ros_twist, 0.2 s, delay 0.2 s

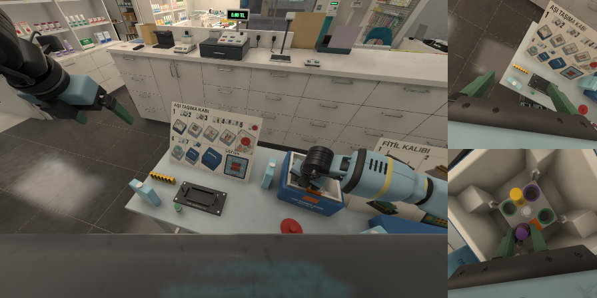R 420 -326 65, 21 -20 -96, -68 -74 0, 32. L 405 299 398, 42 0 -91, -1 -100 0, 110. Base. Head 0 47. Camera 95 0 620, 68 0 -73, 0 -100 0

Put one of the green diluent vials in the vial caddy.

right_twist: {linear: {x: -0.005, y: 0.000, z: 0.050}, angular: {x: 0.00, y: 0.00, z: 0.00}}
right_gripper: {position: 0.038}
left_twist: {linear: {x: 0.000, y: 0.000, z: 0.000}, angular: {x: 0.00, y: 0.00, z: 0.00}}
left_gripper: {position: 0.110}
cmd_vel: {linear: {x: 0.000, y: 0.000}, angular: {z: 0.00}}
head: {pan: 0.00, tilt: 0.00}
